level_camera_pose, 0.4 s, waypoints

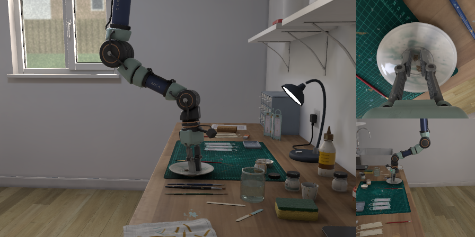R 58 350 1148, 10 99 -10, -70 0 -71, 17. Base. Camera 377, 0 15 99, 100 0 0
R515587537510599490430500429017 B500500500

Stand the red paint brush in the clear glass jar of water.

R516578544505600493441498419021
